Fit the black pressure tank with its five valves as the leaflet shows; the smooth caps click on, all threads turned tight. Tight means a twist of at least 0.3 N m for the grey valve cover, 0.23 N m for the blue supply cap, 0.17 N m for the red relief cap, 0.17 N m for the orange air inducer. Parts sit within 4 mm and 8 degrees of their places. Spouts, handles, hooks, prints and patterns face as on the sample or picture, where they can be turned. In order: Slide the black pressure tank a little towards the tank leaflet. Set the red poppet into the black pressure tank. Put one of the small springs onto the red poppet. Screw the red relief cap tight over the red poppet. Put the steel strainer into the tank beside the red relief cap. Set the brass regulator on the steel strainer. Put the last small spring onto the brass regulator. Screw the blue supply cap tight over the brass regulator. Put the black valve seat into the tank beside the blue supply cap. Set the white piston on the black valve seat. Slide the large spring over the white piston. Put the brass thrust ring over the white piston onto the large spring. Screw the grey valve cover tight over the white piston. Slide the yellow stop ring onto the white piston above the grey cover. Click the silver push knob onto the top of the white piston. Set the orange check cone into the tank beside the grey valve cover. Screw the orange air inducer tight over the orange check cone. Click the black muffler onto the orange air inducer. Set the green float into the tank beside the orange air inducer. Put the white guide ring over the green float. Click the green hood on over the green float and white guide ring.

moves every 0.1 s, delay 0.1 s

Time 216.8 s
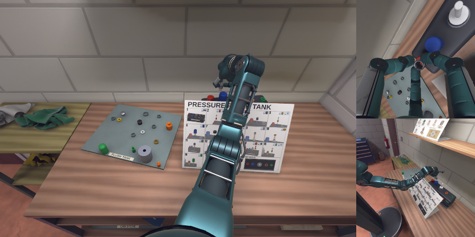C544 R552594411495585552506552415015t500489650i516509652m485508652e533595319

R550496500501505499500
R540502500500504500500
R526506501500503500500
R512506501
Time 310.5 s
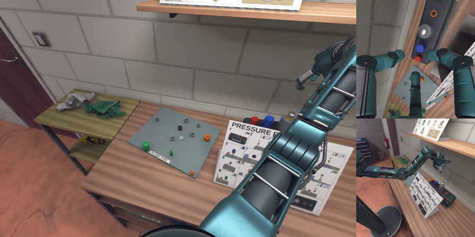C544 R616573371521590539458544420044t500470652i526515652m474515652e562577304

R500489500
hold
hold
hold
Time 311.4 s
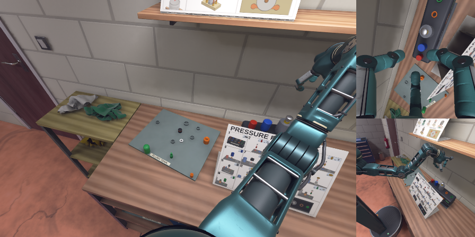C544 R615573370520590539459544420044t500470652i526515652m474515652e562577304

R469515478500492501500
R464524475500491501500
R463528475500491501500
R462531476499489501500
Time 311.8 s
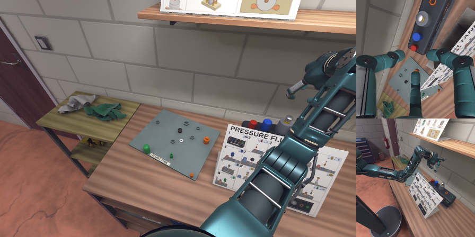C544 R603578362517590541466544417044t500470652i526515652m474515652e560590301

R461532478499488501500
R461533479500488500500
R461533480500490501500
R461534481499491501500
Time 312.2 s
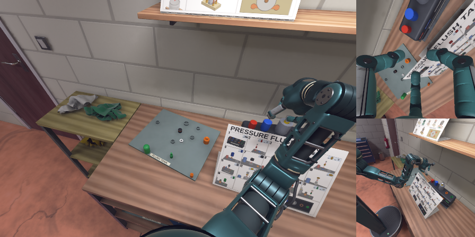C544 R587592353511590543480545413044t500470652i526515652m474515652e555607294

R461535483499492501500
R461536485499494501500
R460535486500496501500
R460536488
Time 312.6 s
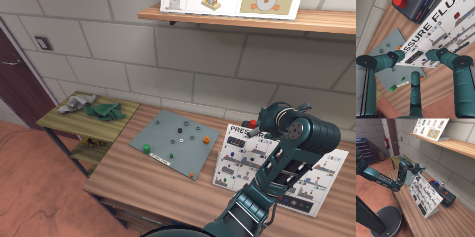C544 R568608345505590544490544411044t500470652i526515652m474515652e542626286

R461536489
R461536490499499500500
R462537491499498500500
R462538492500495500500
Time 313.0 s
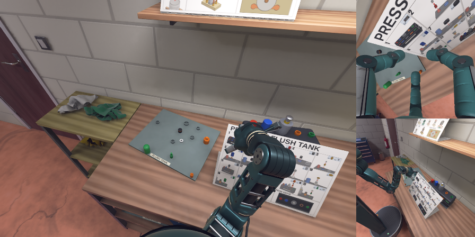C544 R552623341505590544491544411044t500470652i526515652m474515652e525640277

R463538493500491501500
R462538494500489501500
R463538495500488500500
R464539496500488500500
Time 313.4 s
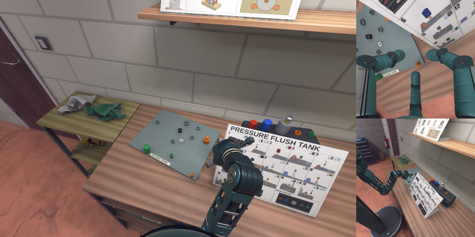C544 R538637338500590544501544410044t500470652i526515652m474515652e514646266

R465541497500489500500
R468542497500489500500
R472542497500490501500
R481536498500493501500
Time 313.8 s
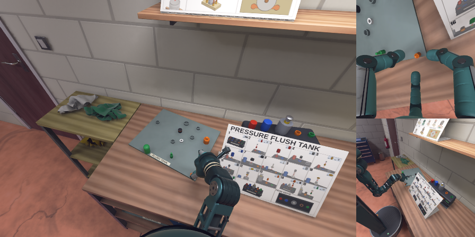C544 R523655337493590543516544411044t500470652i526515652m474515652e501649252

R490527500
R497515500500499500500
R499505500500499500500
hold
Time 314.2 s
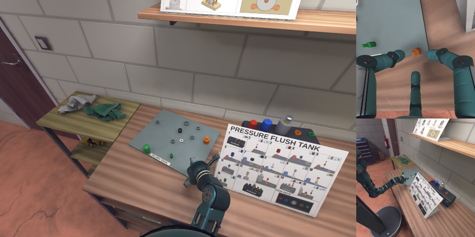C544 R517667337490590542522544413044t500470652i526515652m474515652e497649245

hold
hold
hold
R498507508m501500500
R496515516t500508497i490494496m511494496
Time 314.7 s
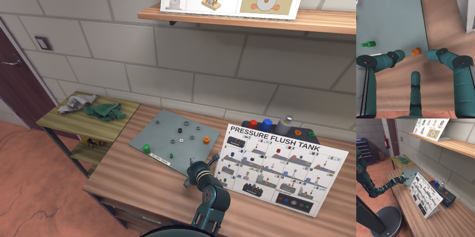C544 R517667337489590542522544413044t500470652i526515652m474515652e497649245

R496519516t500501500i499499500m502499500
R497517511t500505499i493496498m507496498
R499510506t500515495i481489491m518489491
Rt500501500i498499500m502499500
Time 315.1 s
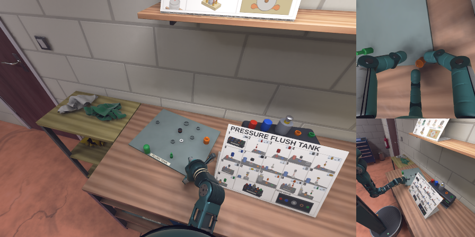C544 R516674343489590542522543413022t500479650i516509649m484509649e498650246

Rt500495502i507504503m493504503
Rt500490504i512507505m488507505
Ri508504503m492504503
Rt500501501i500500501m500500501
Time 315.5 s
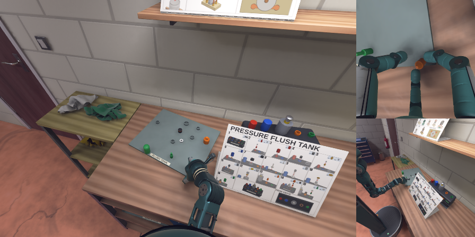C544 R516674343489590542522544413036t500474652i523513652m477513652e498650247

Rt500507500i492496500m508495500
R499500500500501500500t500512500i489494500m511494500
Rt500512500i489494500m511493500
R500500500t500502500i497498499m503498499
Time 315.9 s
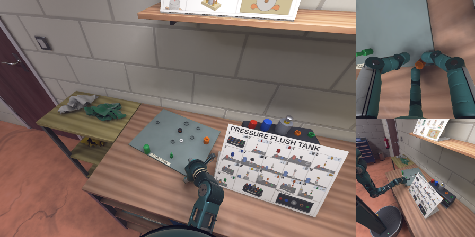C544 R515674343490590542521544413020t500482653i516509653m484509653e498650246

Rt500503498i494496496m507496496
R501500500500499500500t500503497i493496495m507496495
Rt500505498i492495496m508495496
R500500500500500500500
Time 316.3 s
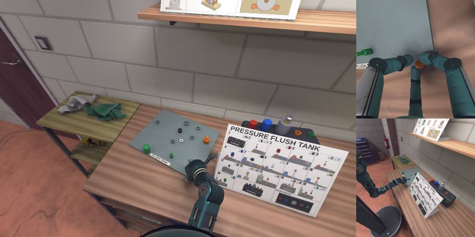C544 R516674343489590542522544413013t500488650i514508652m486508652e498650246

hold
R499498500
R499490502500499500500
R497480507
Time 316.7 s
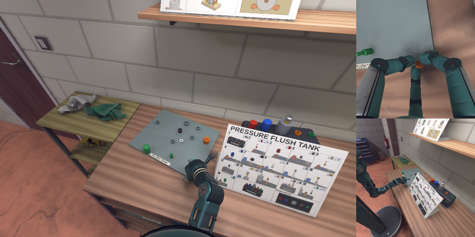C544 R516673343489590542522544413012t500490650i514508652m486508652e498650246

R493470517500498500500
R489465526500496500500
R487463533500495500500
R485463536500495500500
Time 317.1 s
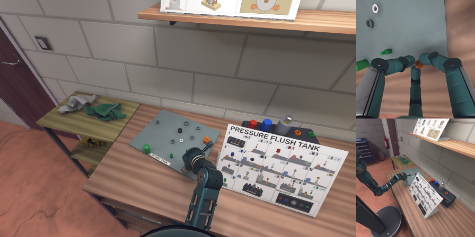C544 R512661351488590542525544414012t500490650i514508652m486508652e502649256

R484464537500495500500
R484465537500495500500
R484465537500496500500
R485465537501496501500
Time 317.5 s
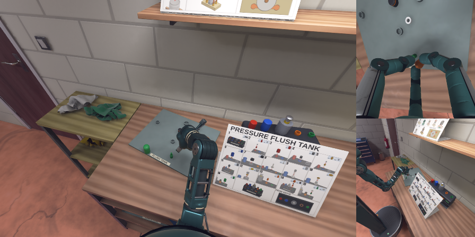C544 R506646367485590541532543416012t500490650i514508652m486508652e507644276

R485465536501496501500
R484465536500496500500
R484464537500497500500
R484464537501497500500
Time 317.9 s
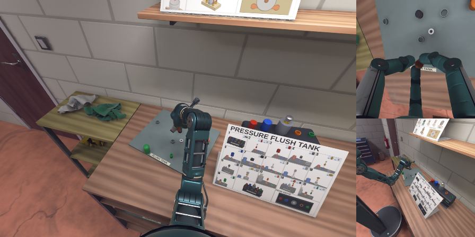C544 R499631382482590540536543417012t500490650i514508652m486508652e508634296

R484465537501497500500
R485465537
R485465537501498500500
R485465536501497500500
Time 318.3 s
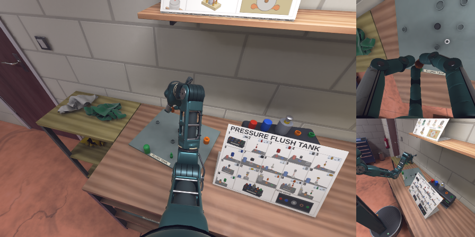C544 R493616398481590539539544419012t500490650i514508652m486508652e506619312

R484464536
R484465537500498500500
R484468536
R486473533501498500500
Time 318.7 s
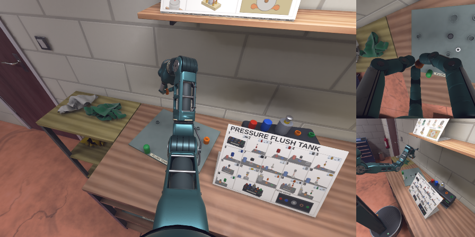C544 R486601414480590538542543420012t500490650i514508652m486508652e503600325

R489484526
R493496517
R497502508
R500501503
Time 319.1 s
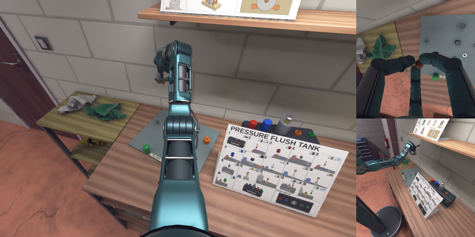C544 R482596423479590538543543421012t500490650i514508652m486508652e501585330

hold
hold
hold
B495500499
B484500498
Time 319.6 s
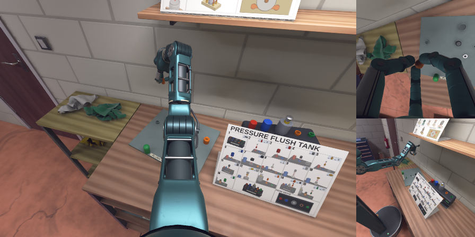C544 R482596424479590539543544421012t500490650i514508652m486508652e500585330

B470500496
B457500493
B447500491
B440501490
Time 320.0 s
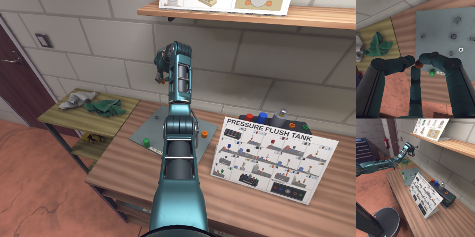C544 R482597423479590538543544421012t500490650i514508652m486508652e500585332

B437501490
B438501492
B442500494
B451500494
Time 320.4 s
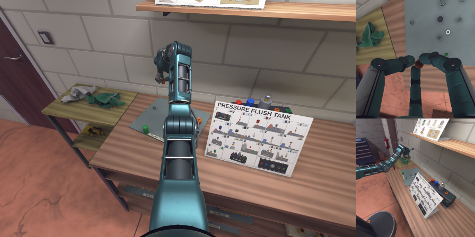C544 R482596424479590539543544421012t500490650i514508652m486508652e500585334

B462500494
B476500495
B490500497
B498500492
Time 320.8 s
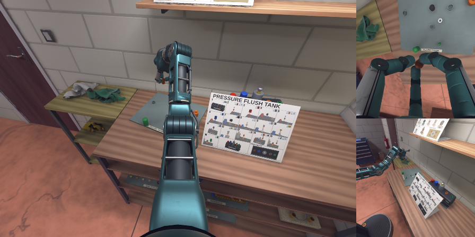C544 R482595424479590539543544421012t500490650i514508652m486508652e500585332

B501500480
B500500465
R503498498 B499500451
B498500440
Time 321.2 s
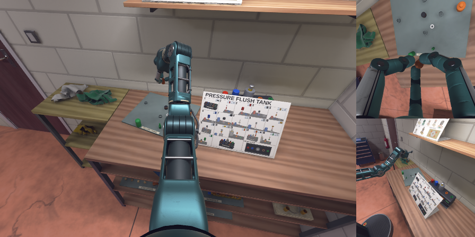C544 R482597424479590538543544421012t500490650i514508652m486508652e499585329

B498500432
R501500501 B498500426
R500501501 B498500424
B499500426
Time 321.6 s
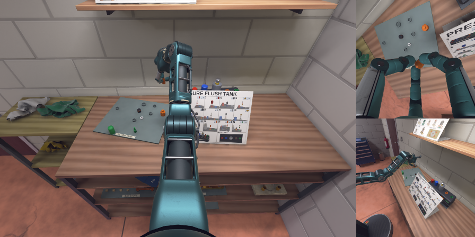C544 R483596424479590539543544421012t500490650i514508652m486508652e498585330

B499500430
B498500437
B498500446
B499500458
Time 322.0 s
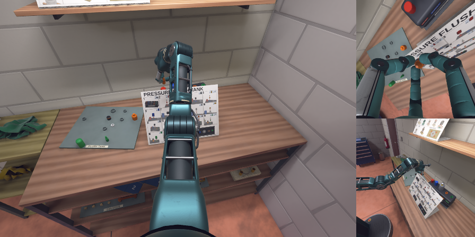C544 R483596424479590539543544421012t500490650i514508652m486508652e498585330

R498500500 B500500472
B500500487
R497500500 B505500496
R497500500 B516500496
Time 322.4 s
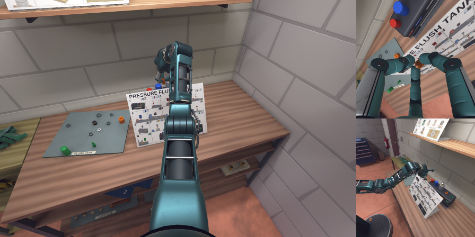C544 R482596424479590539543544421012t500490650i514508652m486508652e501585330

B530500491
B543500486
B553499483
B560499480
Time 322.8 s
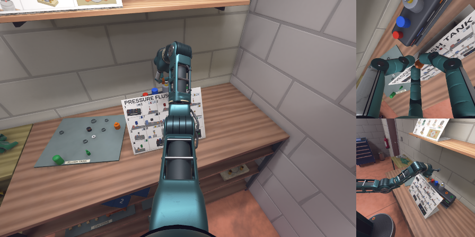C544 R482596424479590539543544421012t500490650i514508652m486508652e500585329

B564499480
B564499481
R501498498 B561499480
R500499499 B555499482
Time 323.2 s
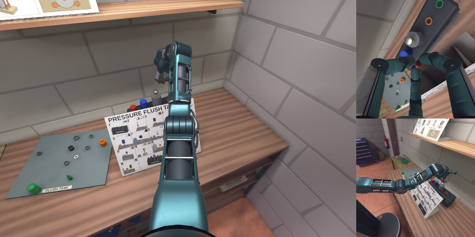C544 R482596424479590539543544421012t500490650i514508652m486508652e501585330

B546499485
B534500490
B520500494
hold
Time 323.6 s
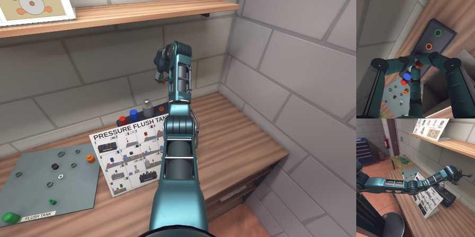C544 R482597423479590538543543421012t500490650i514508652m486508652e500584328

hold
hold
hold
hold
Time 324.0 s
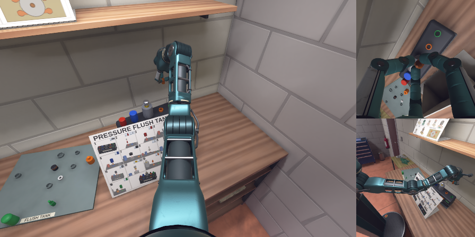C544 R482595424479590539543544421012t500490650i514508652m486508652e500585331

hold
hold
hold
hold
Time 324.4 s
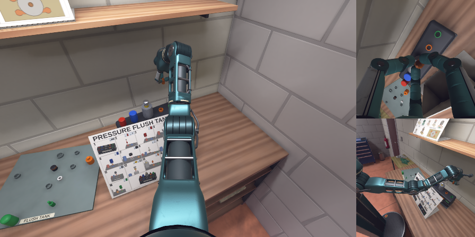C544 R482596424479590538543544421012t500490650i514508652m486508652e500585330

hold
hold
hold
hold
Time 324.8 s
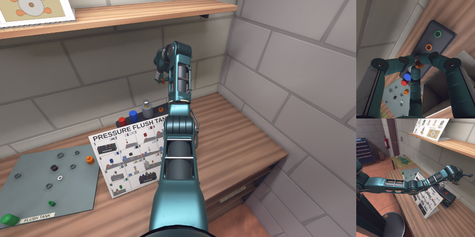C544 R482596424479590539543544421012t500490650i514508652m486508652e500585330

hold
hold
R500502500
R499509500
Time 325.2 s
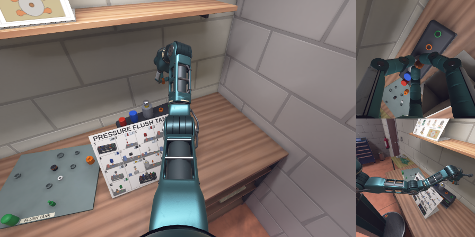C544 R482596424479590539543544421012t500490650i514508652m486508652e500585330

R498519499
R496532499
R495543499500499500500
R495549498
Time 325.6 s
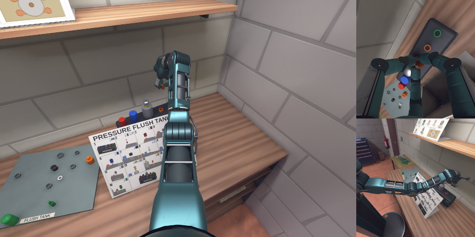C544 R481606423479590538543544421012t500490650i514508652m486508652e500590329

R495550498500499500500
R495549498
R496546498
R497537499
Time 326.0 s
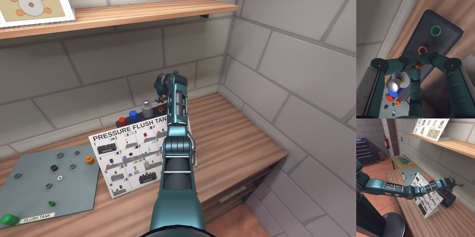C544 R479627423479590538544544422012t500490650i514508652m486508652e499601324

R499526499
R500514500
R500505500
hold
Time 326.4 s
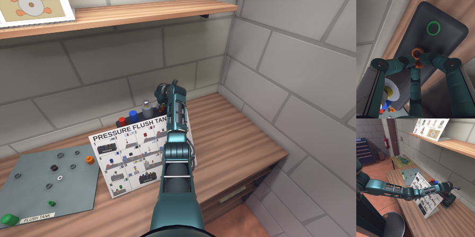C544 R478637423479590538544544422012t500490650i514508652m486508652e499606322

R500499500500499500500
hold
hold
hold
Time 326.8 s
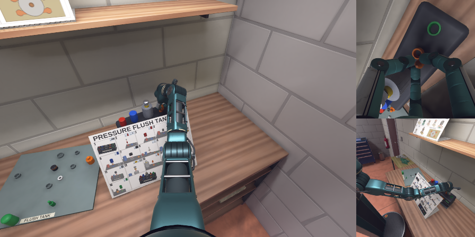C544 R478636423478590538545544422012t500490650i514508652m486508652e499605322

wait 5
R496502506
R492506511
R492508510
R496510506
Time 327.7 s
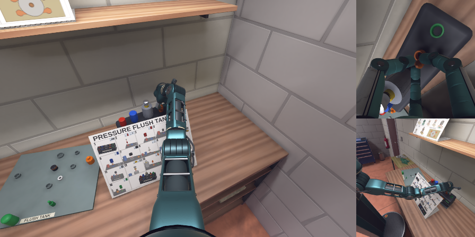C544 R477638425478590538545544422012t500490650i514508652m486508652e498602324

R498510503
R499510501
R500506500
hold
